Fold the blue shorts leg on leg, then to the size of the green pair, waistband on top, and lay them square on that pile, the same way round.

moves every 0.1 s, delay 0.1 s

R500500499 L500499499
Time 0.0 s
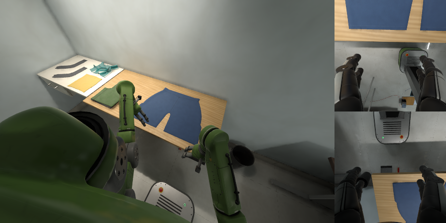C551 R539651290500600500411500545126t518426647i518574647m482574647r482426647e550616219 L449651355500600500590500455126t518574647i518426647m482426647r482574647e459611282

B502501503
B508504510
B517508520
B526513530
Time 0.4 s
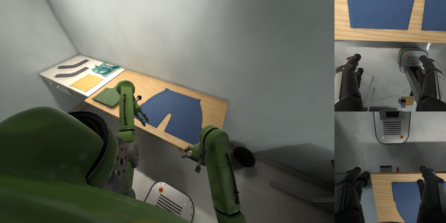C551 R539651291500600500411500545126t518426647i518574647m482574647r482426647e549616219 L449650356500600501590500455126t518574647i518426647m482426647r482574647e459611284

B534518539
B541522548
B547525555
B552528561
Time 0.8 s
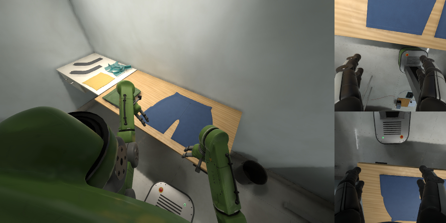C551 R539651290500600500411500545126t518426647i518574647m482574647r482426647e549616216 L449650356500600500590500455126t518574647i518426647m482426647r482574647e460611281

B555531566
R499499499 B558532570
B559533571
B560533572
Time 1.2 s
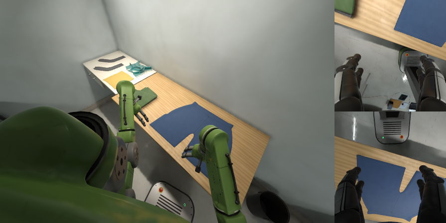C551 R539651290500600500411500545126t518426647i518574647m482574647r482426647e549616214 L449650355500600500590500456126t518574647i518426647m482426647r482574647e460611280

B558533570
B555531567
B553529563
B548525557
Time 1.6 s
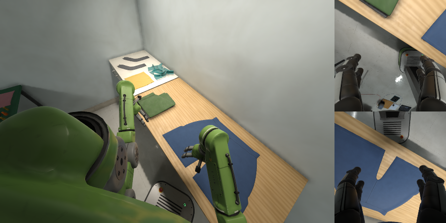C552 R539651289500600500411500545126t518426647i518574647m482574647r482426647e549615213 L449651355500600500590500456126t518574647i518426647m482426647r482574647e460611279

B541522549
B535519541
B528514532
B519509523
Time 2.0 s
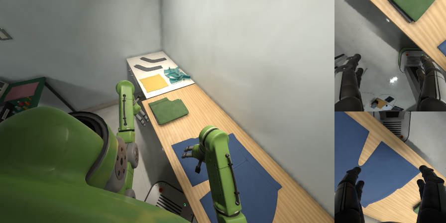C552 R539651289500600500411500545126t518426647i518574647m482574647r482426647e549615215 L449651354501600500590499456126t518574647i518426647m482426647r482574647e459611280

B510505513
hold
hold
hold
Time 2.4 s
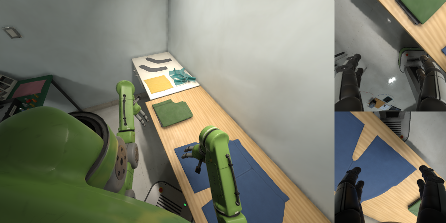C552 R539650289500600500411500545126t518426647i518574647m482574647r482426647e550615217 L449650354501600500590500455126t518574647i518426647m482426647r482574647e459610281

hold
hold
hold
hold
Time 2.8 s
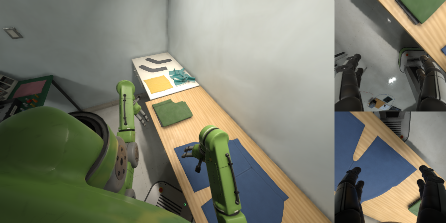C551 R539651290500600500411500545126t518426647i518574647m482574647r482426647e550616219 L449650355500600500590500455126t518574647i518426647m482426647r482574647e459611283

hold
hold
R504499500500501500500t500503500i500498500m500498500r500502500 L504500499500501500500t500497500i500503500m500503500r500497500
R508500503500502500500t500508500i500492500m500492500r500508500 L508501501500502500500t500492500i500509500m500509500r500491500
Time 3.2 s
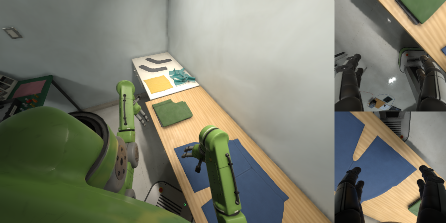C551 R539651290500600500411500545126t518426647i518574647m482574647r482426647e550616219 L449651355500600500590500455126t518574647i518426647m482426647r482574647e459611282

R512500505500504500500t500512500i500488500m500488500r500512500 L513503502500503500500t500488500i500512500m500512500r500488500e503507502
R514500506500505500500t500510500i500489500m500489500r500511500 L516504502500504500500t500490500i500511500m500511500r500489500
R518500508500506500500t500507500i500489500m500489500r500511500 L520505502500505500500t500492500i500511500m500511500r500489500
R522500510501507500500t500505500i500489500m500489500r500511500 L522504502500506500500t500494500i500511500m500511500r500489500
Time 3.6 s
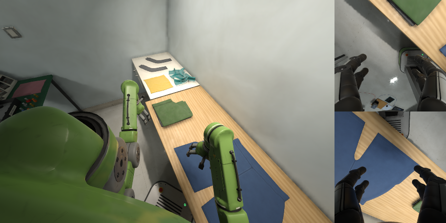C551 R544650292500600499413500550107t518438647i518562647m482562647r482438647e550615220 L454651356500600500588500452107t518562647i518439647m482439647r482561647e460612283

R526501511501509500500t500505500i500489500m500489500r500511500 L526507501500507500500t500495500i500511500m500511500r500489500
R528501512500510499500t500506500i500489500m500489500r500511500 L529508500500507500500t500494500i500511500m500511500r500489500
R531502514500511499500t500507500i500489500m500489500r500511500 L532509499501508500500t500493500i500511500m500511500r500489500
R533502516501511500500t500508500i500489500m500489500r500511500 L533509498501509499500t500492500i500511500m500511500r500489500
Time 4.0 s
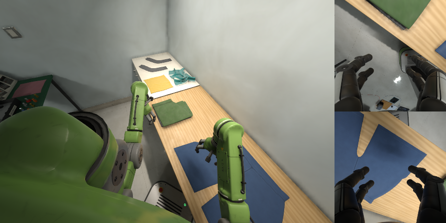C551 R556650298500600499421500561084t518446647i518547647m482547647r482453647e550615225 L466654357500600500582500443083t518553647i518453647m482453647r482546647e462613284

R534503516501511500500t500509500i500489500m500489500r500511500 L533510497500509499500t500491500i500512500m500512500r500488500
R534503516500511499500t500509500i500488500m500488500r500512500e508498518 L532510496500509500500t500491500i500512500m500512500r500488500
R534504515500512499500t500509500i500489500m500489500r500511500e509497519 L530510495500509500500t500491500i500511500m500511500r500489500e504502500
R534504516501512499500t500509500i500494500m500494500r500506500e511497519 L528511493500509499500t500490500i500506500m500506500r500494500
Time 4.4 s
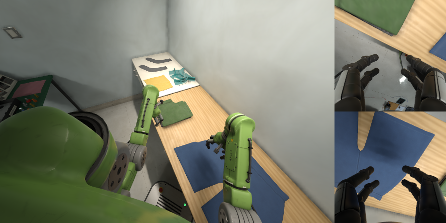C551 R570652305499600499432500573059t518458647i518533647m482533647r482467647e553616233 L480659356499600500574501432058t518542647i518467647m482467647r482532647e465616283

R534506516501512499500t500512499i500496499m500496499r500504499e512497518 L526512490500509499500t500488500i500504500m500504500r500496500
R534506516501512499500t500502499i500497499m500497499r500503499 L524511489501509500500t500497499i500505499m500505499r500495499
R533507516501512499500t500506499i500487497m500487497r500513497 L523511488500509500500t500490497i500517495m500517495r500483495
R533508516501511499500t500502500i500499500m500499500r500501500 L523512487500508499500t500496500i500500499m500500499r500500499
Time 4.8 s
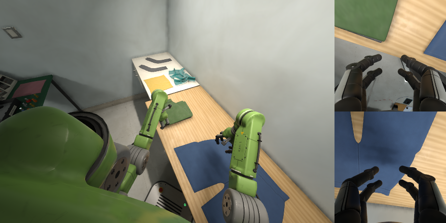C551 R584655312499600499446500584044t518467646i518527646m482527646r482473646e558614242 L490664353499600501564501423041t518532646i518475646m482475646r482525646e467618281

R533509516501511499500t500504501 L523513485500508499500t500492499i500507498m500507498r500493498
R533509516501512499500t500502500i500501500m500501500r500499500 L523512483500508500500t500500501i500492502m500492502r500508502
R532511515501512500500t500503500i500503500m500503500r500497500 L523512482500508500500i500494502m500494502
R532512515501512500500 L523513481500507499500r500507502
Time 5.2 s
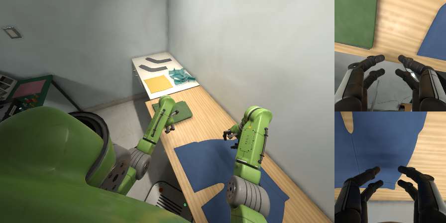C551 R598659319500600499461501592037t518471647i518525646m482525646r482475646e565615251 L500669347499600500555501416031t518525646i518478645m482478645r482522645e468620278

R531514515501512499500i500502501m500502501r500498501 L523514478500507499500
R530516515501511499500 L523513477500508500500
R529518514501511499500 L522513476500508500500
R527520513501511499500 L521514475499507499500
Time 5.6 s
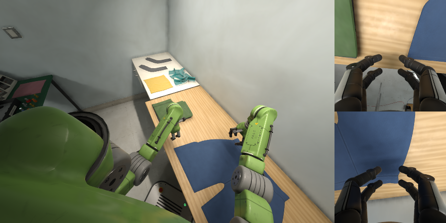C551 R609664325499600499475501597038t518473646i518527647m482527647r482473647e573616259 L509674339500600501546501411037t518526646i518474647m482474647r482527647e468622274

R523522511502508499500 L519514474499507499500
R519523510502504499500 L517512476500507499500
R515523507 L514511477500506500500
R510522505 L512510478500505500500
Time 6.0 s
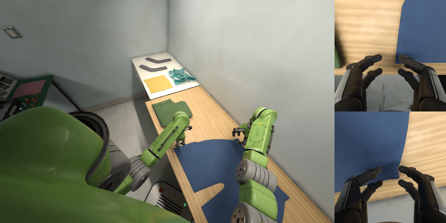C551 R621675330499600500486500599038t518473646i518527647m482527647r482473647e579616265 L518681328500600501536501407037t518526646i518474647m482474647r482527647e467624270

R505520503501500499500 L510507482500504499500
R503517502 L508506484499504499500
R501514501 L505505487499503500500
R500510500 L503505490500502500500
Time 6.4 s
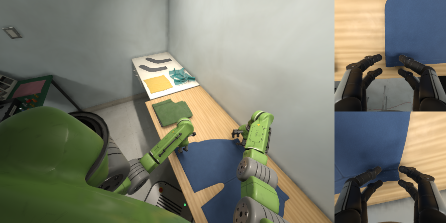C551 R624683332500600500486500599038t518473646i518527647m482527647r482473647e581617267 L522684321500600500530500405037t518526646i518474647m482474647r482527647e466625268

R499505500 L501502495
L500500498
hold
R499499499
hold
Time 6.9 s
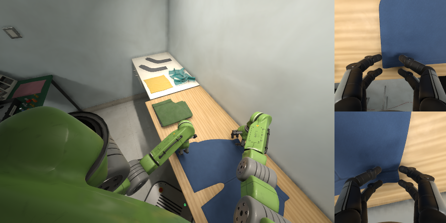C551 R624685332500600500486500599038t518473646i518527647m482527647r482473647e581617267 L523685319500600501529501404037t518526646i518474647m482474647r482527647e466626267

hold
R499499499 L499499499
R498498498
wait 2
R499500499
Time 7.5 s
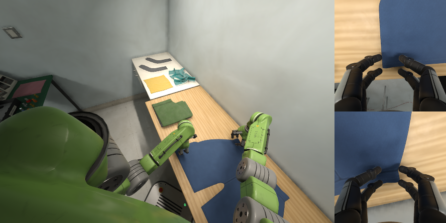C551 R624685332500600501486500599038t518473646i518527647m482527647r482473647e581618267 L523685319500600500529500404037t518526646i518474647m482474647r482527647e466625267

L499500499
R499501500 L499501499
R499503500 L499504500
R499506501 L499507501
R500509502 L498509502
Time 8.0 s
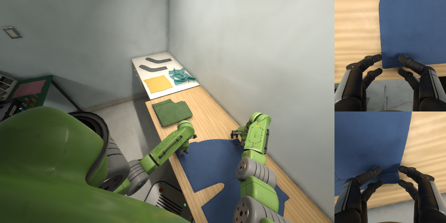C551 R623686332500600500486500599038t518473646i518527647m482527647r482473647e581618267 L523686319500600500529501404037t518526646i518474647m482474647r482527647e466626267

R500510503 L498511502
R499511502 L498512502499501499500
R499510502500500500500 L499510502
R499508501 L498508502500500500500
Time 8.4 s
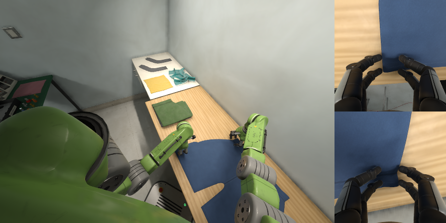C551 R624691333500600500486500599038t518473646i518527647m482527647r482473647e582617268 L522691320500600499528499404037t518526646i518473647m482473647r482527647e466627267

R499504501 L499505501
L499502499
hold
hold
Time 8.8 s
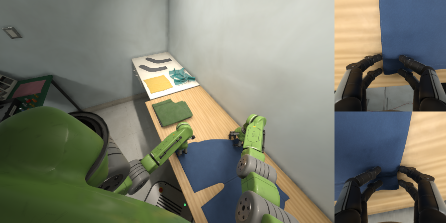C552 R623693334500600500486500599038t518473646i518527647m482527647r482473647e582617269 L522693321500600500528500404037t518526646i518473647m482474647r482527647e466628267

hold
R500500499 L499500500
L499502500
R499501499 L499503499
L500503499
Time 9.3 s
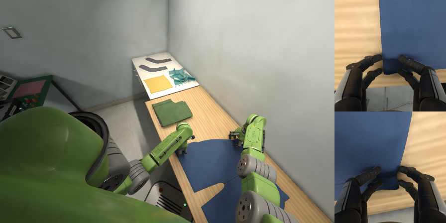C551 R624693334500600500486500599038t518473646i518527647m482527647r482473647e582617269 L522693321500600500528500404037t518526646i518473647m482474647r482527647e466628268

R499500499 L500503499
R500500499 L499503500
L499502500
R499501500 L499502499
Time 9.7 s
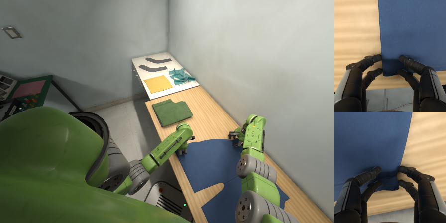C551 R624694334500600500486500599038t518473646i518527647m482527647r482473647e582617270 L522695321500600500529500404037t518526646i518473647m482474647r482527647e466629268

L500503499
R499500499 L500503499
R499500499 L499503499
R499501499 Lt500501500
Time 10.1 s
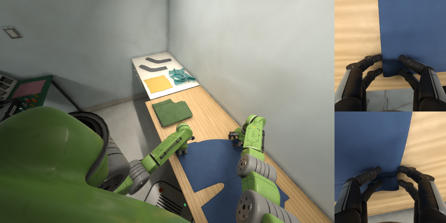C551 R624694334500600500486500599038t518473646i518527647m482527647r482473647e583617270 L522696321500600500528500404037t518526646i518473647m482474647r482527646e466629268

R499501499 L499502499
R499501499
Lt500502501
R499501500 L499503499
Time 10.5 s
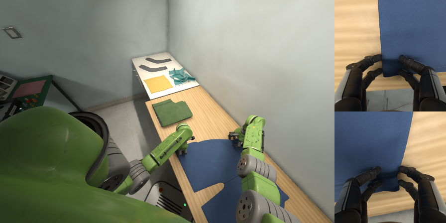C551 R624695334500600500486500599038t518473646i518527647m482527647r482473647e583617270 L522696321500600499528499404037t518526646i518473647m482473647r482527646e466629268

hold
Lr500501501
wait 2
R500500499
R500501499
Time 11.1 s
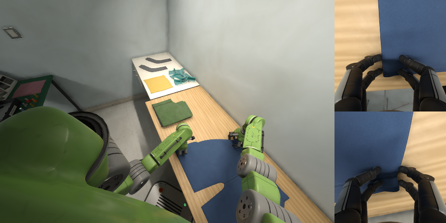C551 R624695334500600500486500599038t518473646i518527647m482527647r482473647e583617270 L522696321500600499528499404037t518527646i518473647m482473647r482527646e467629268

R499502499
R499502499r500499500 Lt500502501
L499502499
hold
Rt500502500i500496499m500496499r500503500 L499503498t500498499i500504499m500504499r500497499
R500501498t500509498i500486496m500486496r500513497 L499503497t500492498i500512497m500512497r500489497
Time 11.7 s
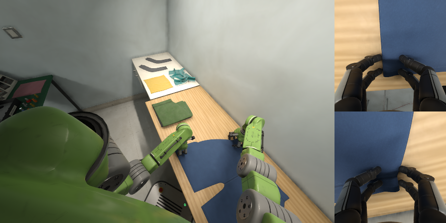C551 R624696334500600500486500599037t518473646i518527647m482527647r482473646e583617271 L522696321500600499528499404037t518527647i518473647m482474647r482527647e467629268

R500501497t500518495i500475491m500475491r500525492 L500503496t500484495i500522493m500522493r500478493
R500501497t500525490i500466484m500466484r500535484 L500502497t500477491i500531486m500531486r500468486
R499500497t500521491i500473487m500473487r500529486 L499502497t500478490i500529485m500529485r500469485
R499499497t500511496i500487495m500485494r500517493 L499501497t500487496i500516494m500517493r500482493
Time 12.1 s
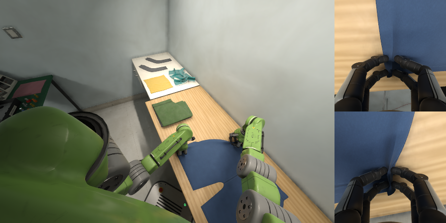C551 R624696333500600500486500599000t518490642i518505640m482507640r482491641e583617270 L522696320500600499528499404002t518512642i518494640m482492641r482509641e466629268

R499500496t500508498i500490497m500488496r500514495 L499501497t500488496i500513495m500516493r500484494
R500500496t500507498i500491498m500489497r500512496 L499502496t500489497i500513495m500516494r500485494
R500501496t500510496i500487495m500485494r500517493 L499503496t500485494i500518491m500521490r500481490
R500501496t500510496m500485494r500516493 L500503496t500487494i500517492m500519491r500482491
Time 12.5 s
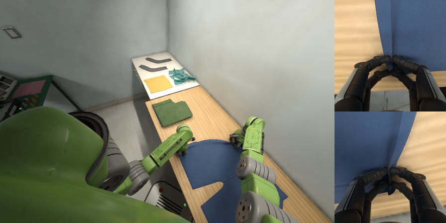C551 R624696332500600500486500599000t518490644i518505642m482507642r482491643e582618268 L523696319500600500529500404001t518511643i518494641m482492642r482508642e466629267

R500501496t500516492i500480489m500478488r500524487 L500503496t500482491i500523488m500525486r500476487
L499503496i500523487
R500502496t500519491i500477487m500474486r500527485 L499503496t500481490i500524486m500526485r500474485
Rt500519490i500476486m500474485r500528484 L499503496i500525486m500527485
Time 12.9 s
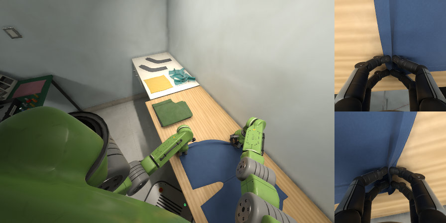C551 R624696331500600500486500599000t518490644i518505642m482507642r482491643e582619268 L523696318500600500528500404000t518510644i518494642m482492643r482508643e466629267

Rt500519490m500473485 L499503496
R499502497t500520489i500475485r500529483 Lm500527484r500474485
Lt500480490
hold
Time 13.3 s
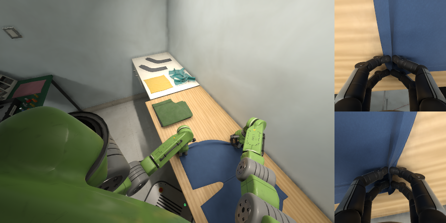C551 R624696331500600500486500599000t518491644i518505642m482507643r482491644e582619267 L523696318500600500528500404000t518510644i518494642m482493643r482508643e466629267

Lm500527484r500473484
Li500526485
hold
hold
hold
Lm500528484
hold
hold
Lt500480489
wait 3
R499500497 L499500497
R500497496 L500496495
R500493495500499501500m500472484 L501489493501500501500r500472483
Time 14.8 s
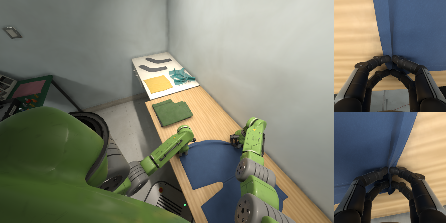C551 R624696330500600500486500599000t518491644i518505642m482507643r482491644e582620267 L523696318500600500528500404000t518510644i518494642m482493643r482508644e466629267

R501488495501499501500 L502483493m500527483
R501484494502499500500 L503478491502500501500t500479489
R501483492502498500500 L504476489
R502483491501498501500 L505476487502499501500i500527485m500528483
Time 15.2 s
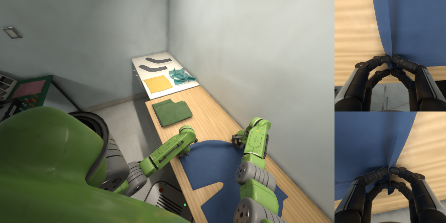C551 R625691328499600502485498599000t518491644i518505642m482507643r482491644e581621264 L524688314499600502528502404000t518510644i518494642m482493644r482508644e464627265

R503484491501498501500 L506477487r500471483
R503484491502498501500 L506477486501500501500i500527484
R503485490502497501500 L506478485501500501500t500478488
R504485488502497501500 L507478484502499501500i500527483r500471482
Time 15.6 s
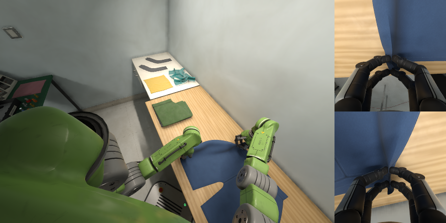C551 R626685325498600505481495598000t518491644i518505642m482507643r482491644e581622260 L527679309498600505529505404000t518510645i518494643m482493644r482508644e464623264

R504485487501497500500 L507479482502499501500m500529482
R504485488501498500500 L507480482
R504487488502498501500 L507481482501500501500e503496501
R504489488502498501500 L507483483501499501500e504500501
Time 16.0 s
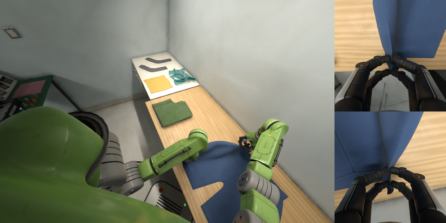C551 R628679320497600507478492597000t518491644i518505642m482507643r482491644e581622257 L530670302497600507530508405000t518510645i518494643m482493644r482508644e463619264

R503490489501498501500 L507486484502499501500
R503492491500498500500 L505490487
R501495493 L503493491
R500497497500499500500 L501496495
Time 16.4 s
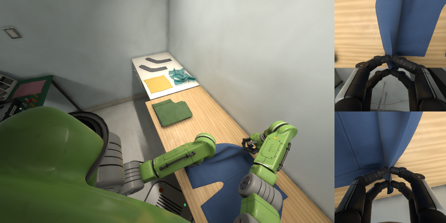C551 R629676316496600509475491596000t518491644i518505642m482507643r482491644e581622254 L533665296496599509531510405000t518510645i518494643m482493644r482508644e464618264

R499498499
hold
hold
hold
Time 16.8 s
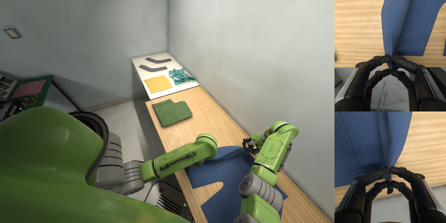C551 R630675316496600509475491596000t518491644i518505642m482507643r482491644e581622253 L533664295495599509531510405000t518510645i518494643m482493644r482508644e465617264

hold
hold
hold
hold
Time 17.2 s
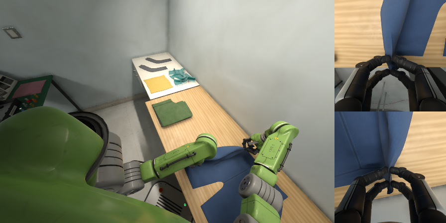C551 R630675316496600509475491596000t518491644i518505642m482507643r482491644e581622253 L533664295495599509531510405000t518510645i518494643m482493644r482508644e465617264

hold
hold
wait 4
B497496502
B490488505
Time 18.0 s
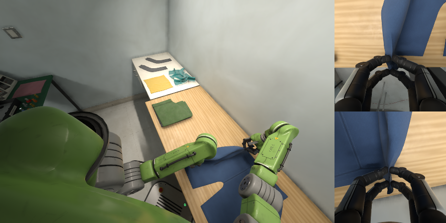C551 R630675316496600509475491596000t518491644i518505642m482507643r482491644e581622253 L533664295495599509531510405000t518510645i518494643m482493644r482508644e465617264

B482478509
B476469512
B470461515
B464455518
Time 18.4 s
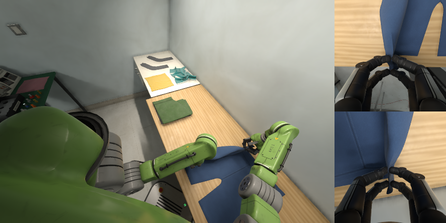C552 R630675314496600508475491596000t518491644i518505642m482507643r482491644e582622251 L534664294496600508531509405000t518510645i518494643m482493644r482508644e466617262

B460450520
B459448521
B459446521
B459447521
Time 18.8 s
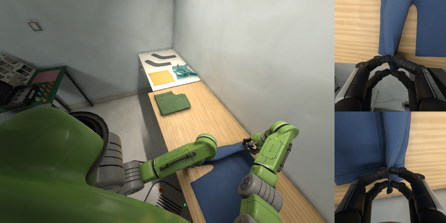C551 R630675316496600509475491596000t518491644i518505642m482507643r482491644e581622253 L533664295496599509530510405000t518510645i518494643m482493644r482508644e465617264

B461450520
B465455518
B470462516
B476470512
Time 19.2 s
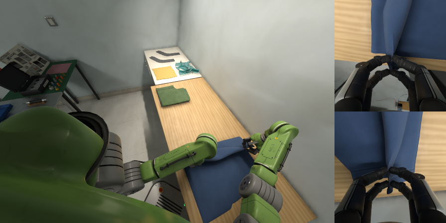C551 R629675316496600509475490596000t518491644i518505642m482507643r482491644e580622255 L533664296495599509531510405000t518510645i518494643m482493644r482508644e464617265

B482478509
B490487505
hold
hold
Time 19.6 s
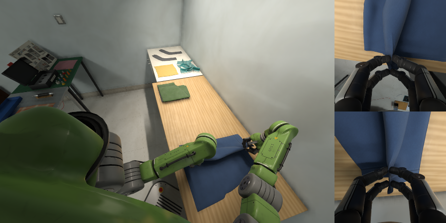C551 R629675317496600509475490596000t518491644i518505642m482507643r482491644e580622255 L533664296495599509531510405000t518510645i518494643m482493644r482508644e464617266

hold
hold
hold
hold
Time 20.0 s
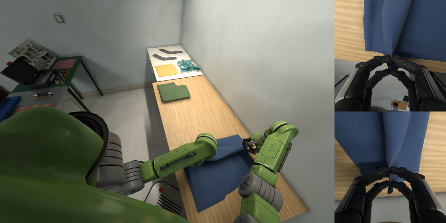C552 R630675315496600508475491596000t518491644i518505642m482507643r482491644e581622252 L533665295496600509531510405000t518510645i518494643m482493644r482508644e465617263

hold
hold
hold
hold
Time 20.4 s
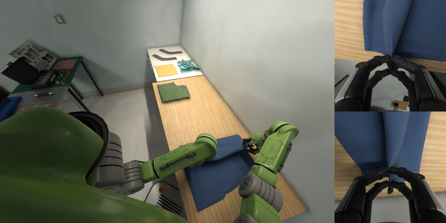C551 R630675316496600509475491596000t518491644i518505642m482507643r482491644e581622254 L533664295495599509530510405000t518510645i518494643m482493644r482508644e465617265

hold
hold
hold
hold
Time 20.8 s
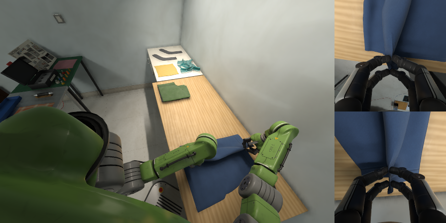C551 R630675315496600509475491596000t518491644i518505642m482507643r482491644e581622253 L533664295495599509531510405000t518510645i518494643m482493644r482508644e465617264

R499499501 B499499500
R498499503 B497497500
R497499504 B496496501
R497499505 B495495501
